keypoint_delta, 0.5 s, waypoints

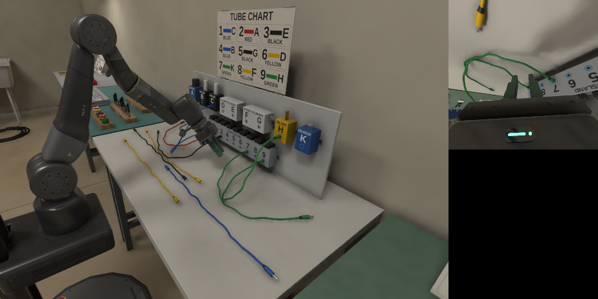R -10 456 884, 57 81 -8, 14 0 99, 22. Base. Camera 1422, 1 45 89, 100 -1 0

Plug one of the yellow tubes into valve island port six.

R445543489441501438486501418 B500500500
